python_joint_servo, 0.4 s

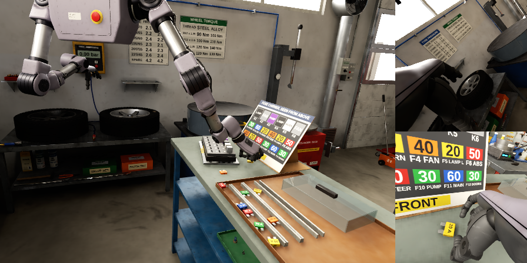R joints -29 35 61 -22 -31 145, 185 -670 25, 36 -5 -93, -18 -98 -1, 22, tips 15 20 108, 23 72 109, 5 43 74, -11 40 66, -27 38 59. L joints -25 5 135 0 -45 -2, 408 288 310, 47 8 -88, -88 10 -46, 96, tips 15 12 123, 26 -105 124, 5 -106 125, -16 -106 122, -40 -102 103. Torso joints 714. Base. Camera -1001 -590 508, 94 15 -29, 18 -98 5
right.servo_j([-0.503, 0.607, 1.066, -0.391, -0.538, 2.538])
right.gripper.move(0.022)
right.move_thumb(0.015, 0.020, 0.108)
right.move_index(0.023, 0.072, 0.109)
right.move_middle(0.005, 0.043, 0.074)
right.move_ring(-0.011, 0.040, 0.066)
right.move_little(-0.027, 0.038, 0.059)
left.servo_j([-0.437, 0.087, 2.357, -0.003, -0.785, -0.040])
left.gripper.move(0.096)
left.move_thumb(0.015, 0.012, 0.123)
left.move_index(0.026, -0.105, 0.124)
left.move_middle(0.005, -0.106, 0.125)
left.move_ring(-0.016, -0.106, 0.122)
left.move_little(-0.040, -0.102, 0.103)
torso.move(0.714)
base.move(0.000, 0.000, 0.000)

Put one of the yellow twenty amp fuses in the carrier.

right.servo_j([-0.525, 0.611, 1.022, -0.499, -0.428, 2.713])
right.move_thumb(0.015, 0.020, 0.109)
right.move_index(0.023, 0.072, 0.110)
right.move_ring(-0.012, 0.040, 0.066)
left.servo_j([-0.436, 0.086, 2.357, -0.004, -0.785, -0.040])
